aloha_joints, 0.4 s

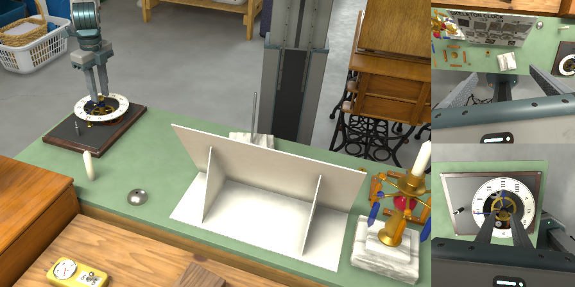R joints 1 91 -50 105 74 -44 134, 316 -618 100, 0 0 -100, -93 37 0, 35. L joints 101 3 -78 93 -78 102 -88, 513 -99 534, 0 0 -100, 0 -100 0, 128. Torso joints 894. Base. Camera 1381 -69 788, -78 -12 -61, -17 99 1
[1.759, 0.060, -1.353, 1.632, -1.366, 1.783, -1.528, 1.00, 0.025, 1.586, -0.869, 1.839, 1.296, -0.760, 2.331, 0.28, 0.894, 0.000, 0.000, 0.000]

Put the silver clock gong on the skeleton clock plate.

[1.758, 0.059, -1.354, 1.629, -1.367, 1.784, -1.529, 1.00, 0.124, 1.484, -0.776, 1.889, 1.238, -0.992, 2.196, 0.32, 0.894, 0.000, 0.000, 0.000]
